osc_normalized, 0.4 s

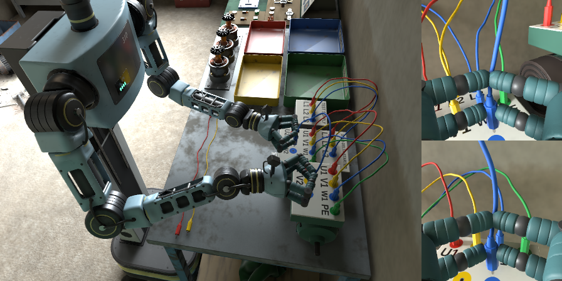R 644 -178 247, 98 22 0, 22 -98 -3, 0, tips 19 -5 108, 19 7 108, -19 11 108, -19 -12 108. L 607 43 135, 94 -33 -2, -33 -94 -11, 0, tips 19 4 108, 19 -8 110, -19 -11 108, -19 11 108. Base. Camera 539 -645 894, -20 63 -75, 97 20 -9

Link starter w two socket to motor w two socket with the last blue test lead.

[-0.001, 0.008, -0.078, 0.000, 0.000, 0.000, 1.00, 0.000, 0.000, 0.000, 0.000, 0.000, 0.000, 0.000, 0.000, 0.000, 0.000, 0.000, 0.000, -0.009, -0.002, -0.078, 0.000, 0.000, 0.000, 0.99, 0.000, 0.000, 0.000, 0.000, 0.000, 0.000, 0.000, 0.000, 0.000, 0.000, 0.000, 0.000, 0.000, 0.000, 0.000]
